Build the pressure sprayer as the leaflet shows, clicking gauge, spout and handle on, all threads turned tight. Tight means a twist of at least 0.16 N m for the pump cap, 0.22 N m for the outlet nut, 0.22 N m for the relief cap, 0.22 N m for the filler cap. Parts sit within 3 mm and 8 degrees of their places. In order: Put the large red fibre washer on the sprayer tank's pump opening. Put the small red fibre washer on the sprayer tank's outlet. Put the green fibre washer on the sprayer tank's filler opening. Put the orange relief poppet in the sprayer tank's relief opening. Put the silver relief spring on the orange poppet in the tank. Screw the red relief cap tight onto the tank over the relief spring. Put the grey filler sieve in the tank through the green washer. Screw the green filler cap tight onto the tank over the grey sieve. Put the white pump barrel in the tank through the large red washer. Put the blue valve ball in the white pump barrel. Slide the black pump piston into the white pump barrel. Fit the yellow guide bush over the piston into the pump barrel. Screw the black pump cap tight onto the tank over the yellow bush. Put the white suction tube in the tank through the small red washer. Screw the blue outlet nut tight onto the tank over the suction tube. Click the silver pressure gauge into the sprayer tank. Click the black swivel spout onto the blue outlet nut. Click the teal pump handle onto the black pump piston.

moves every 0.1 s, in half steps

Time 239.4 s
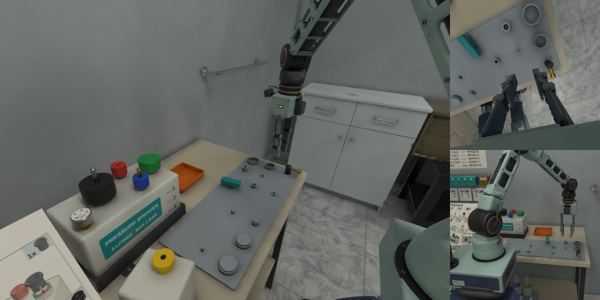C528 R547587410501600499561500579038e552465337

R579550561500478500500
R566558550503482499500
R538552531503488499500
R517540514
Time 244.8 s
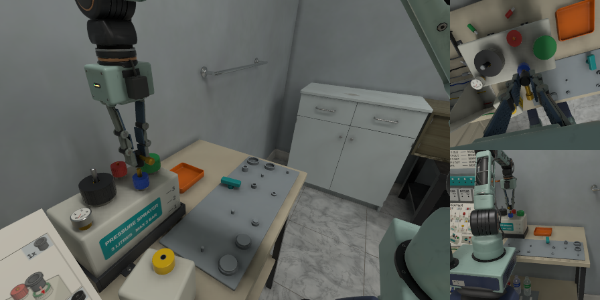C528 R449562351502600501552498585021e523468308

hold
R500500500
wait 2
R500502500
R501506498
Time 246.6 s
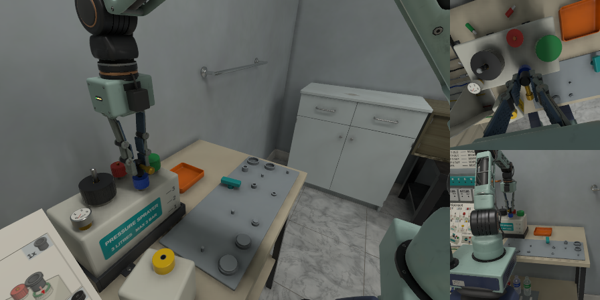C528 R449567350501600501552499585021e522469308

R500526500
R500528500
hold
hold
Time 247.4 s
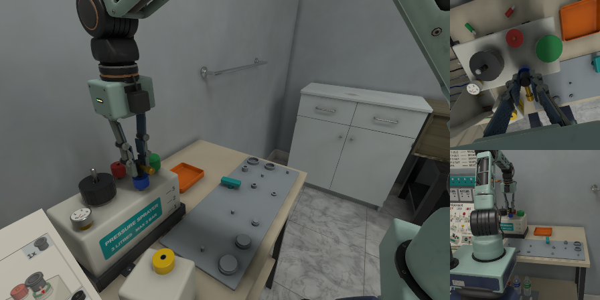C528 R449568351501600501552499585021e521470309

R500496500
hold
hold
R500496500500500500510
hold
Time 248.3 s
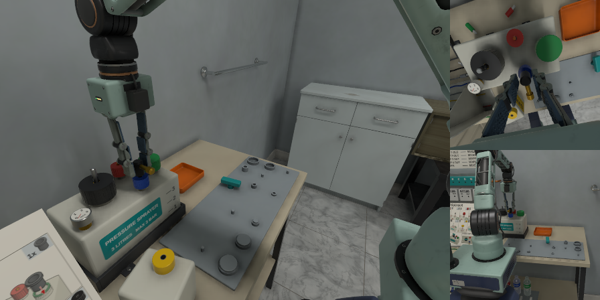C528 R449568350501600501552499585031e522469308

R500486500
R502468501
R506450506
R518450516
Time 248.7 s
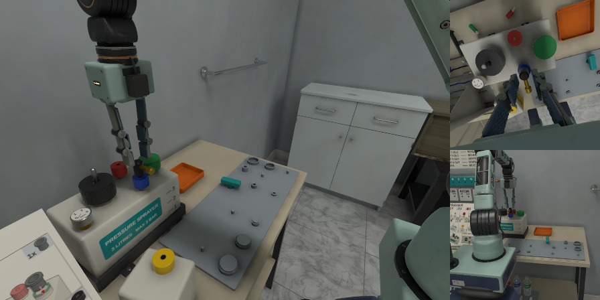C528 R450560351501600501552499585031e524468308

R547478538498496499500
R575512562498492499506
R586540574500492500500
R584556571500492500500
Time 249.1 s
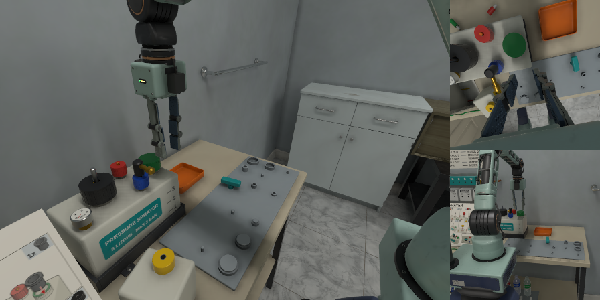C528 R466564365501600500548499588037e530464312

R580562565500492500500
R579564567501494498500e508504528
R577564567501494498500e503508530
R578568565500492500500
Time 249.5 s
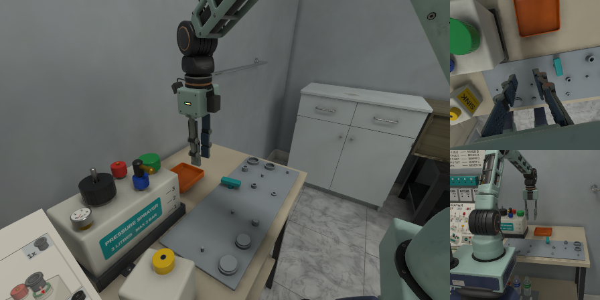C528 R484578379501600500542500591037e533465319

R578566565502492501500
R578570565503494499500
R570572558501494498500
R561570551500494500500
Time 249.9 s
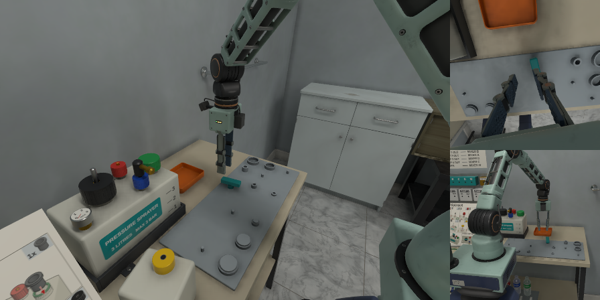C528 R500594393502600499537500593037e534469331

R542556534
R522540517
R506518506
hold
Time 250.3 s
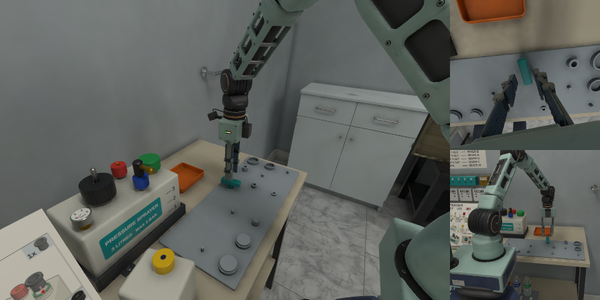C528 R505601396501600500537500593037e534473337

hold
R498500499
hold
hold
R500506500
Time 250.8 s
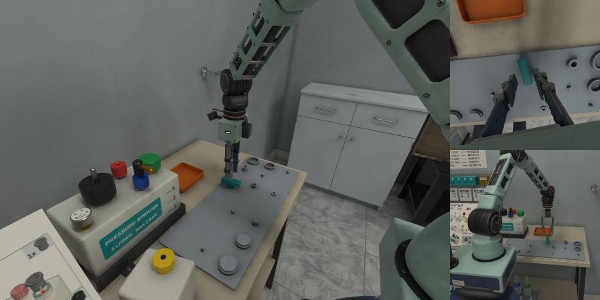C528 R505601396501600500537500593037e534473337

R499516502500498500500
R499526502
R499532502
R500532500
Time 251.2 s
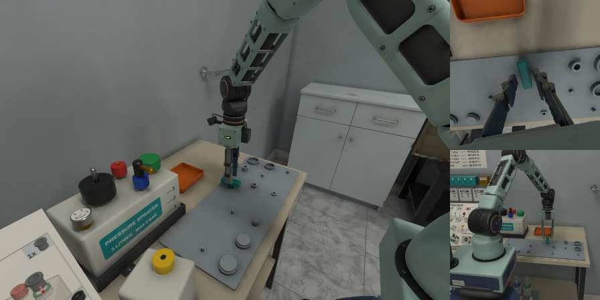C528 R505605397501600500536500593037e533476339

R500526500
R501514498
R501504498
hold
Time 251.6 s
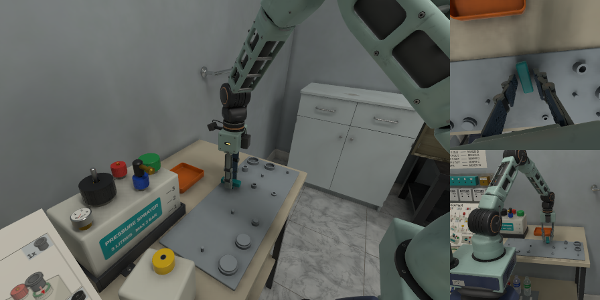C528 R505610396501600500536500593037e532478340

R500500500500500500472
hold
hold
hold
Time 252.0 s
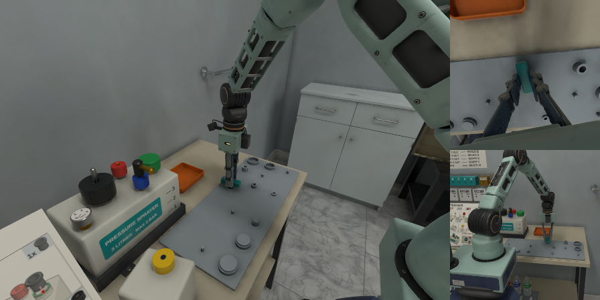C528 R505610396501600500536500593022e532478340

hold
hold
hold
hold
R498484499
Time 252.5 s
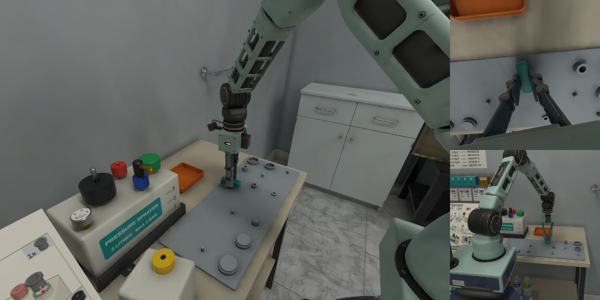C528 R505610396501600500536500593021e532478340

R498462499
R494432494500496500500
R483408488500492500500
R470396476500484500500
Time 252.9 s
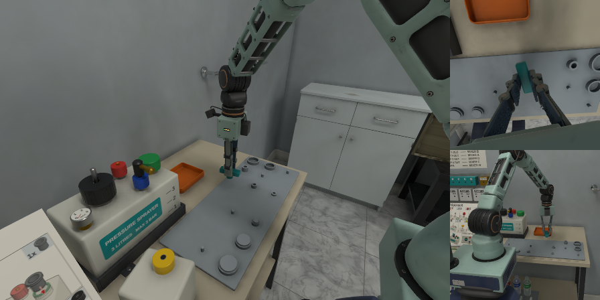C528 R503596395501600500533499594021e535471334

R458400466500476500500
R444408457499470497500
R434418450499464497500
R424428442498460499500
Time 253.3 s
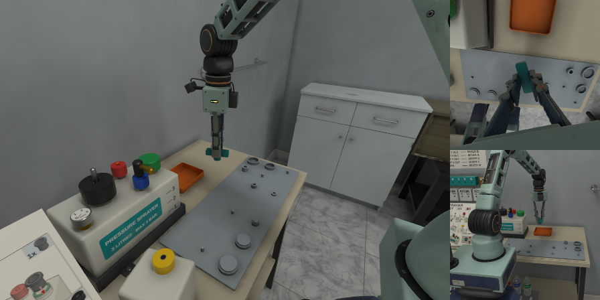C528 R491575386502600501511499599021e539464324

R419438438500456500500
R414446435500454500500
R414454435497454501500
R412456434497452501500
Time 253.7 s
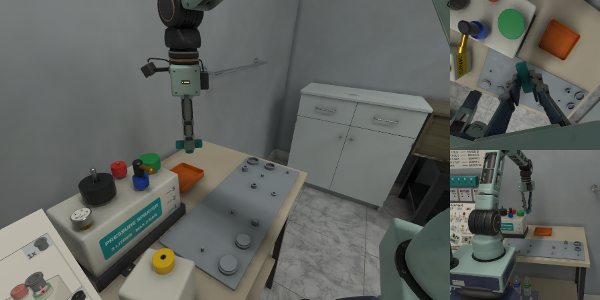C528 R472563372501600501477500597021e536463319

R410456433500452500500
R411458432500452500500e464516480
R413460432499452502500
R411462432499450502500
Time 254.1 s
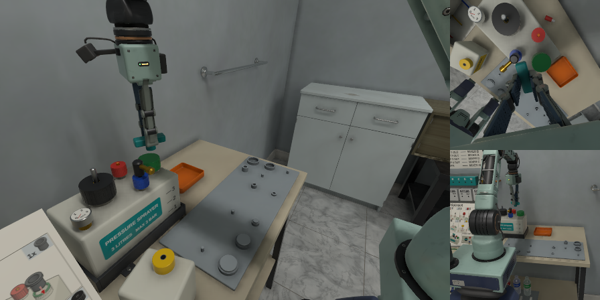C528 R455554359501600501447500585021e529466316

R409470431500450500500
R412490434500454500500
R422510442499460502500
R451524463499474502500
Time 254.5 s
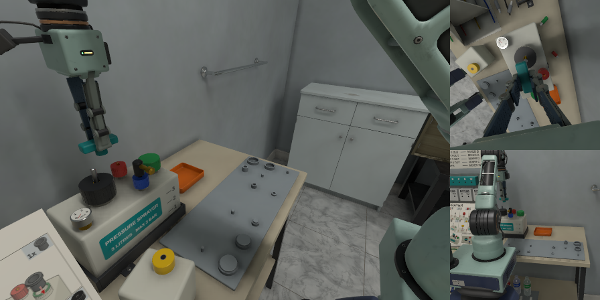C528 R434550342501600501418500557021e517475314

R478530484499488502500
R492520498
hold
hold
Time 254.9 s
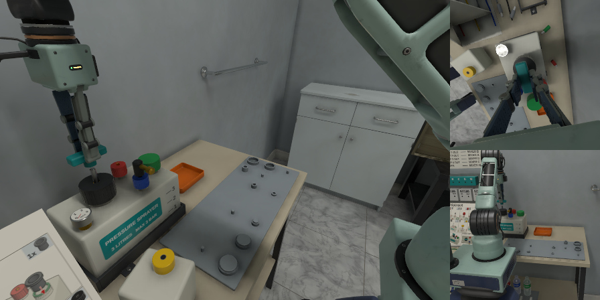C528 R430554340500600501415500553021e514478314

hold
R502502501
R502506501
R500510500
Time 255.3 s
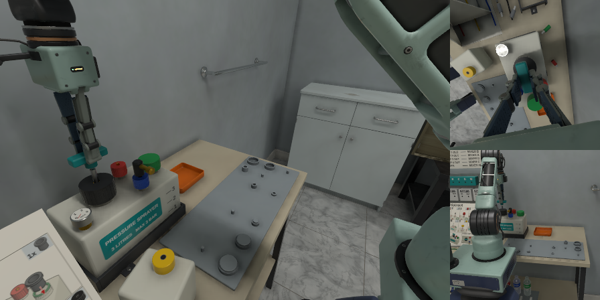C528 R431555340500600501415500553021e515477314

R500512500
R500514500
R500514500
R500514500
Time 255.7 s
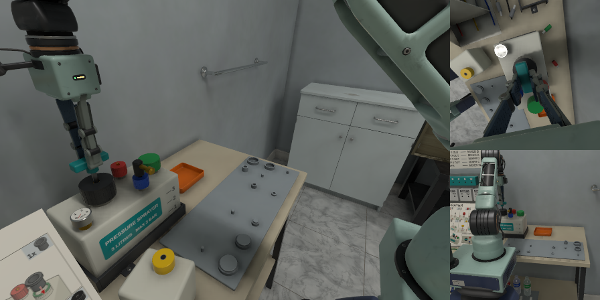C528 R431558340500600501415500553021e514478314

R500512500
hold
R500502500
hold
hold
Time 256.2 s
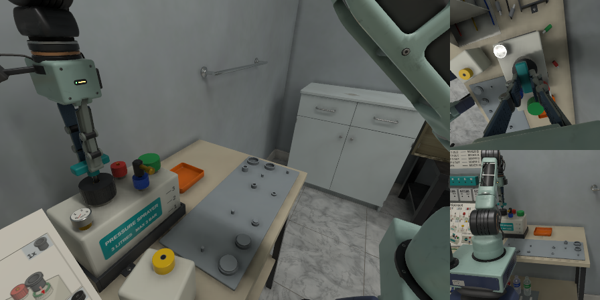C528 R431560340500600501415500553021e514478314

R500508500
R500514500
R500520500
R500528500
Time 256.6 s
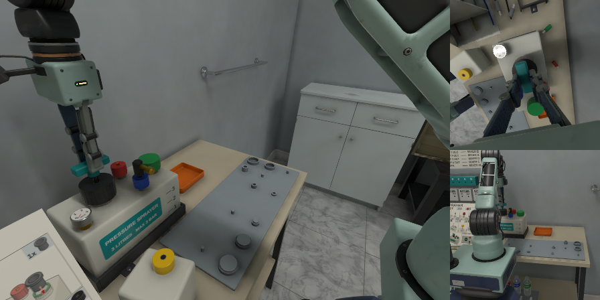C528 R431560340500600501415499553021e514478314

R500528500
hold
hold
R500512500
R500496500
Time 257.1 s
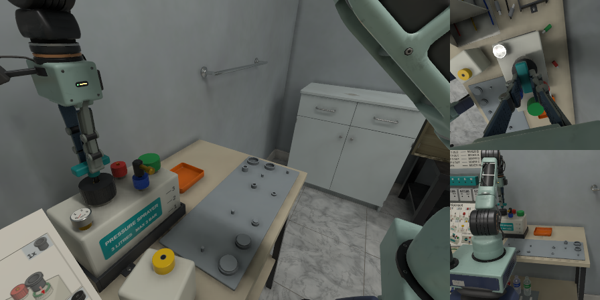C528 R431560341500600501415499553021e514478314

R500472500
R501446498
R501436498
R500444500
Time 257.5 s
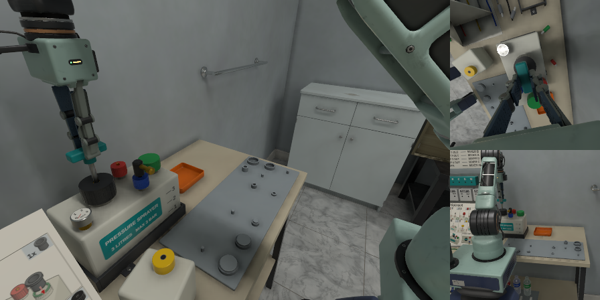C528 R431551340500600501415500553021e515477314

R500450500
R500454500
R500464500
R500478500
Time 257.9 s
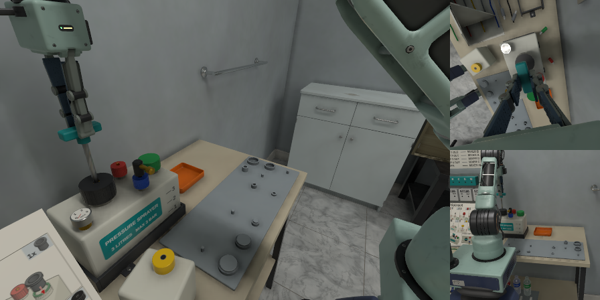C528 R431541340500600501415500553021e515477314

R500490500
hold
hold
R500506500
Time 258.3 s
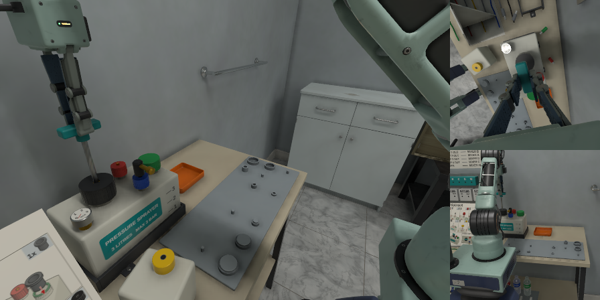C528 R431540341501600501415500553021e514478314

R500518500
R500538500
R500550500
R500552500
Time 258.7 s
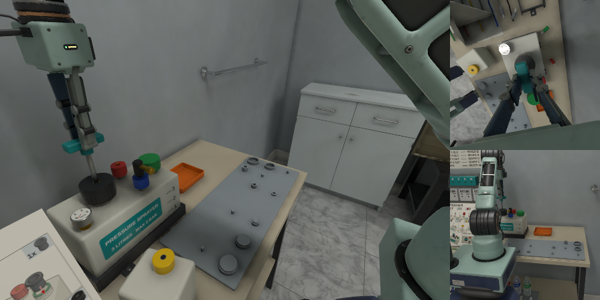C528 R431549340500600501415500553021e515477314

R500550500
R500546500
R500540500
R499530502
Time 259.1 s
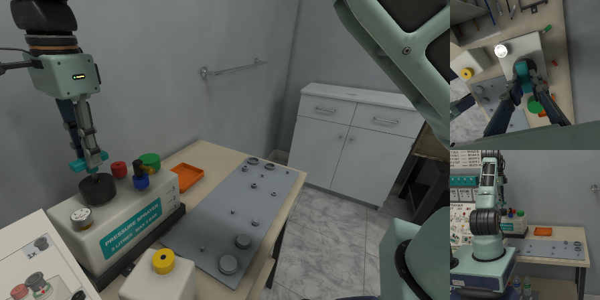C528 R431559340501600501415500553021e515478314

R500520500
R500508500
hold
hold
R500502500500500500510
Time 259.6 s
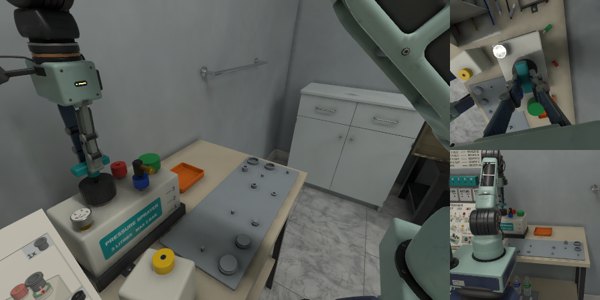C528 R431560340500600501415500553021e514478315

hold
hold
hold
hold
hold
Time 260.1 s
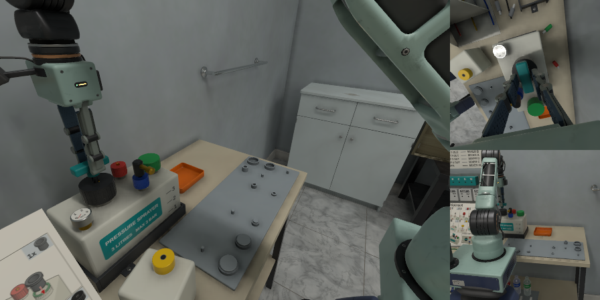C528 R431561340500600501415500553031e514478315

R500486500
R500470500
R503450499
R508436494
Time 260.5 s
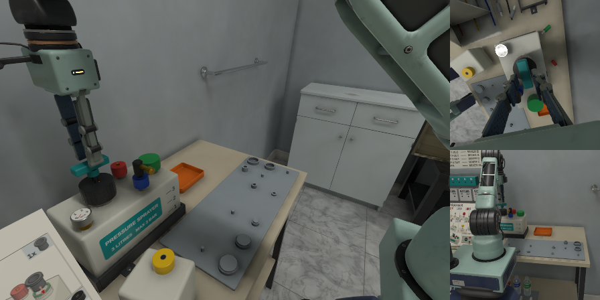C528 R431554340500600501415500553031e515477314

R526432485
R545442472500500500529
R563458461
R573474456
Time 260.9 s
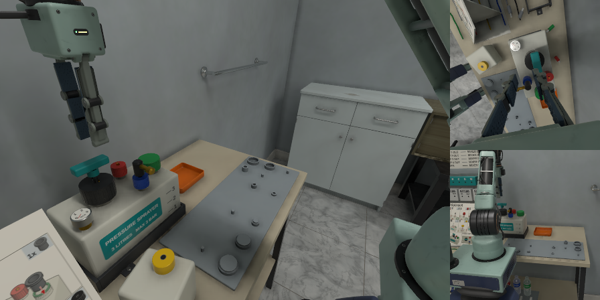C528 R440542335500600501415499553040e525467310

R575482457
R570486457
R552490468
R531494481
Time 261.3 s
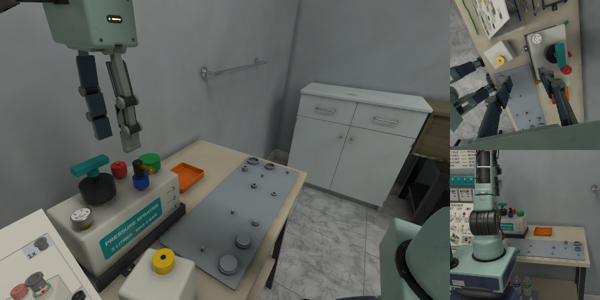C528 R455538326499600501415498553060e540457304

R515498492
hold
hold
hold
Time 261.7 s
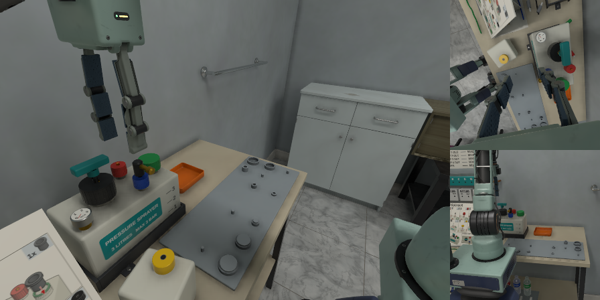C528 R457538325500600501415499553060e542456303

hold
hold
hold
hold
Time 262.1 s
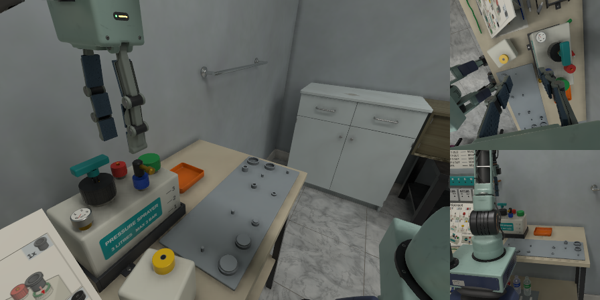C528 R457538325500600501415500553060e542456303

hold
hold
hold
hold
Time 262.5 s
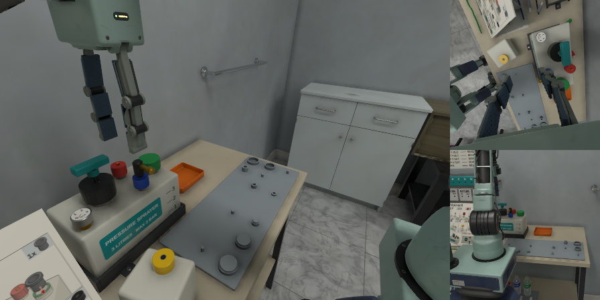C528 R457538325500600501415500553060e542456303

done
